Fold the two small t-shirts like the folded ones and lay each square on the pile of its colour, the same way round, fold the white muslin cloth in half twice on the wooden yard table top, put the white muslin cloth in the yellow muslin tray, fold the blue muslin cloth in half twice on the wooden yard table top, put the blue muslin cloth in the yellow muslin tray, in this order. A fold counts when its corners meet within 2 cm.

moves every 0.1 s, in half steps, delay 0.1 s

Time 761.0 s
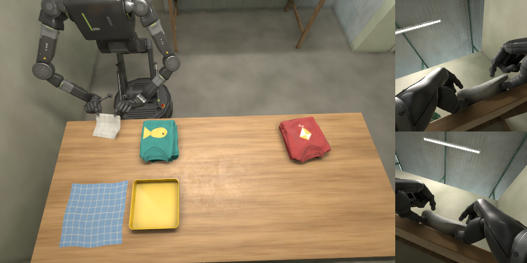C565 R363760400547502412500400498013t515527624i515566625m507543575r490540566l478539560e287730457 L389758398460502409500600502015t515475624i515432625m507457575r490460566l478461560e461748486

R500504500t500504500i500495500m499500500r499500500l501500500 L500506502t500495500i500505500m499500500r500499500l501500500
Rt500504499i500496499m500500499r500500499l500500499e506500494 L500504500t500497499i500504499m499500500r500500499
R500502502t500498501i500502501m500500501r500500501l500500501 L500504502t500492498i501509498m500500498r500500498l500500498
R500502500t500502501i500497501 L500504502t501484495i502516495m500500497r500500497
R500504502i500498501 L500504502t502483494i503516494m500500497r500500497l501500497
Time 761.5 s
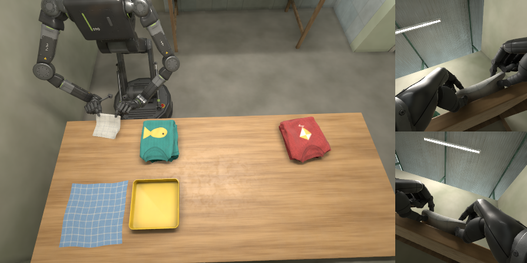C565 R363761400547502412500400498005t515532624i516562625m506543574r490540566l479539559e287730457 L389760398460502409500600502001t515466623i516442624m506457573r490460564l479461558e461748486

R500504502t500504500i501495500 L500504502t501487496m500500497r500500497l501499497
R500504502t500506500i501493500 L500504502i502511496m500500497r500500497
R502504500 L500504502m500500497r500500497l500500498
Rt500505500i501493499 L500502500t502489496i502512495m500500497r500500497l500500498
R500498502t500505500i501492498 Lt502488496i502513495m500500497l500500498
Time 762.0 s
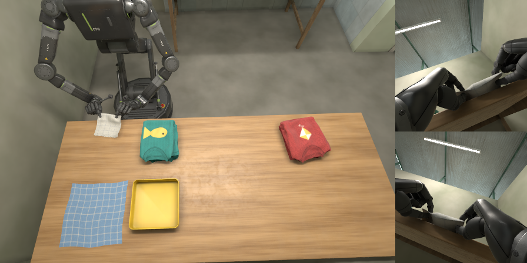C565 R363762400547502412500400498000t515538625i516554626m506543574r490540566l479539560e288731457 L389762398460502409500600502000t515460622i517445623m506457568r490460560l479460554e460748486

Rt500507500 Lm500500497r500499498l500499498
Rt500508499 L500498502i502514495m500500497r500499498l500499498
Rt501511496i502490497m500500499r500500499l500500499 Lt502487495m500499498
Rt501519492i503482493m500500497r500500497l500500497 Li502515494m500499498r499499499l500499499
Rt502525489i504476489l501500497 Lt502486495m500499499
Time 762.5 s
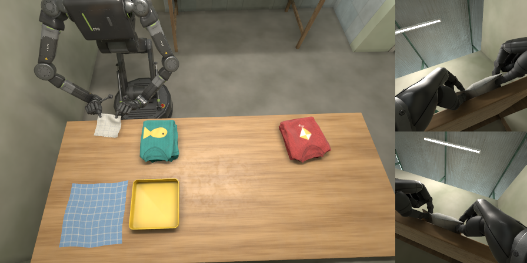C565 R363762400547502412500400498000t515538626i517553626m506543574r490540566l479539559e288731457 L389762398460502409500600502000t515460622i517445624m506456564r491459557l479459552e460748486

Rt502525490m500500497r500500497 Lm500499499r499499499
Rm500500497r500500497l501501497 Lr500498499
Rm500500497 Li503515494
Rm500500497r500500497l500500498
Rm500500497r500500497l500500498 Lt503485494i503516493
Rm500500497l500500498
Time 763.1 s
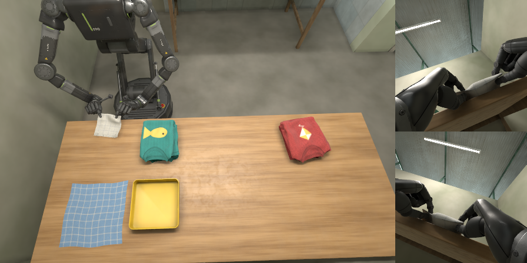C565 R363762400547502412500400498000t514539625i517553626m506543568r490540560l479540554e288731457 L389762398460502409500600502000t515460623i518445624m506455563r490457556l478458551e460748486

Rm500500497r500501497l500501498
Rm500500497
Rm500501498l500501499
Rr499501499l500501499
Rm500501499
Rr499502499
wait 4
R500494500504500500500 L500492500504500500500
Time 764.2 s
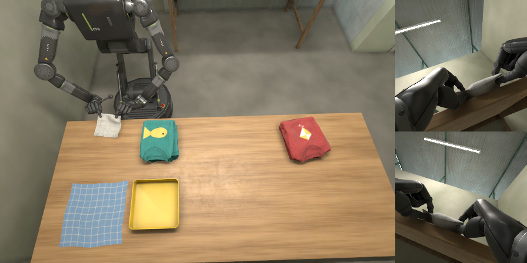C565 R363762400547502412500400498000t514539625i517553626m506545563r490543556l478542551e288731457 L389762398460502409500600502000t516460623i518445624m506455563r490457556l478458551e460748486

R500488500510500501500 L500488500510500501500
R500484498512500501500 L502484500514500501500
R500484500514500501500 L502484500514500501500
R500484498514500501500 L500484498514500501500
R500482496514500501500 L500484498514500501500
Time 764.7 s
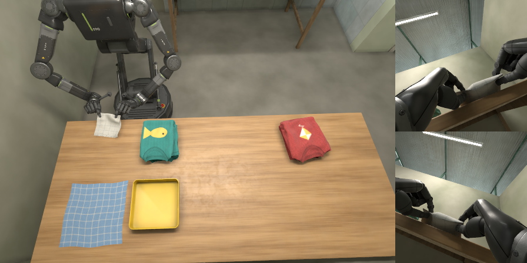C565 R363760400547510412500401489000t514540625i517553626m506545563r490543556l478542551e284728457 L389759398460510409500599511000t516460623i518445624m506455563r490457556l478458551e464748488

R500480496516500501500 L500482498516500501500
R500480496516500501500 L502478496516500501500
R500478496518500501500 L502478496518500501500
R500478496518500501500 L500476494518500501500
R500474494520500501500e478470493 L500476494520500501500
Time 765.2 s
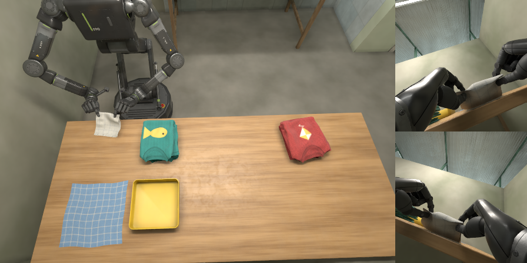C565 R363756398547523415501403475000t514540625i517553626m506545563r490543556l478542551e279723456 L389755397460523411499597525000t516460623i518445624m506455563r490457556l478458551e468746490

R501474490520500501500 L500474494520500501500
R503472490522500501500 L500472492522500501500
R501470490524500501500 L501468490524500501500
R501466486526500501500 L503466488524500501500
R499466484526500503500 L503466486526500499500
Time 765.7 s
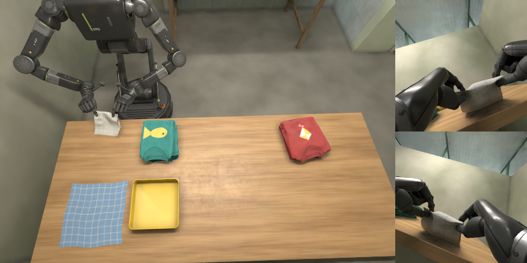C565 R363750396547539421501410456000t514540625i517553626m506545563r490543556l478542551e273715455 L389749394459539418498590544000t515460623i518445624m506455563r490457556l478458551e470746492

R501464482526498503500e482454491 L501464482528500499500
R501462478528498503500e485448487 L501462480528502500500
R501460474528498503500e489448487 L501462480528502499500
R501460474528498503500e489448489 L501462478528502500500
R501458474526498503500e493444488 L501460478528502500500
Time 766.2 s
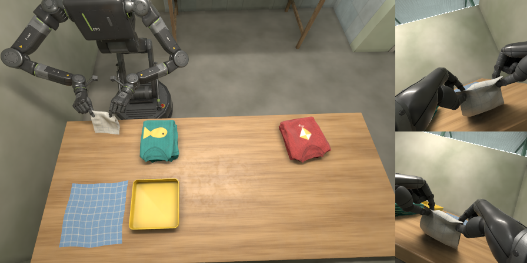C565 R363742391546559434504424435000t514540625i517553626m506545563r490543556l478542551e268703453 L389741390459558430499577564000t515460623i518445624m506455563r490457556l478458551e475738483

R501460476524498503500 L501462478526502497500
R501458476524498503500 L501460478524502497500
R501458476522498505500 L501460478522502499500
R501460476520498505500 L501462480520502499500
R501460476518498503500 L501460478518502497500t502485494
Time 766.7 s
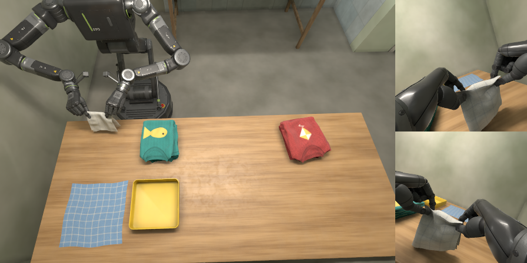C565 R364732384546573449508440420000t514540625i517553626m506545563r490543556l478542551e267689450 L389732384458573446501560580000t515460623i518445624m506455563r490457556l478458551e478724469

R501462476516500503500 L501460478518502497500
R501462476516500503500e511442491 L501462480516502499500
R501464478514498505500e515438491 L501464480514502499500
R501464480514498505500e512446495 L501464482514502499500
R501466480512500503500e514456495 L501464482512500499500
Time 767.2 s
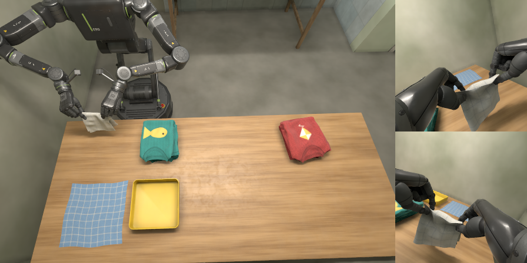C565 R364723378544581462510453412000t514540625i517553626m506545563r490543556l478542551e270675448 L389723378459581458504547588000t515460623i518445624m506455563r490457556l478458551e477712460

R501466480510500503500e516454497 L501468482512500499500e493460478
R501470482510500503500 L501470482510502499500
R501470484510498503500 L501470484508502498500
R501474486508498502500 L501474486508500498500
R501472484506500502500 L501474486508500498500
